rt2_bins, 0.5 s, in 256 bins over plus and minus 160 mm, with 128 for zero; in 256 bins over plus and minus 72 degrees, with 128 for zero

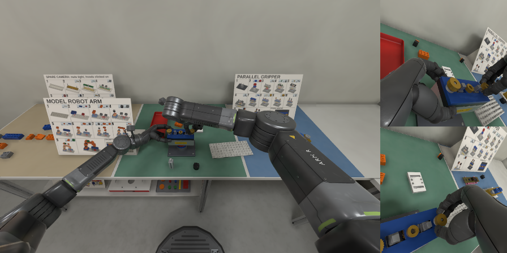R 527 -8 989, 0 0 -100, 69 -72 0, 19, tips 13 28 124, 24 61 126, 7 62 125, -10 41 57, -22 40 52. L 527 105 953, 0 -94 -34, -100 1 0, 53, tips 15 -13 124, 24 -81 125, 6 -81 125, -10 -43 56, -22 -42 51. Base. Head 0 45. Camera 75 2 1471, 71 0 -71, 0 -100 0

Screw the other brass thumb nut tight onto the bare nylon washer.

0 128 127 128 129 128 215 238 129 128 128 128 125 128 128 131 129 128 127 135 129 127 133 128 128 128 128 128 128 154 128 128 128 128 128 128 128 128 128 128 128 128 128 128 128 128 128 128 128 128
